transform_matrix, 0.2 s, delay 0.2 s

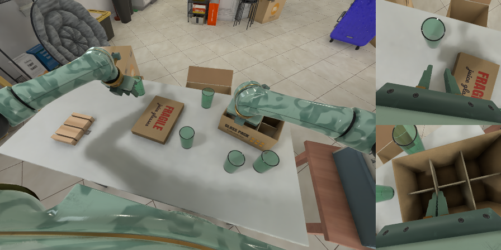R 538 -99 865, 40 -14 -91, -32 -95 0, 1. L 536 376 891, 39 0 -92, -1 -100 0, 30. Base. Head 15 56. Camera 145 19 1332, 55 15 -82, 26 -97 0
right matrix: 0.860 -0.318 0.399 0.538 -0.286 -0.948 -0.138 -0.099 0.422 0.005 -0.907 0.865; gripper: 0.001
left matrix: 0.919 -0.006 0.394 0.536 -0.008 -1.000 0.001 0.376 0.394 -0.004 -0.919 0.891; gripper: 0.030
base: 0.000 0.000 0.000
head: 0.262 0.970

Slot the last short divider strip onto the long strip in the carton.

right matrix: 0.860 -0.319 0.397 0.537 -0.287 -0.948 -0.139 -0.099 0.421 0.006 -0.907 0.856; gripper: 0.030
left matrix: 0.919 -0.006 0.394 0.537 -0.007 -1.000 0.001 0.376 0.394 -0.004 -0.919 0.899
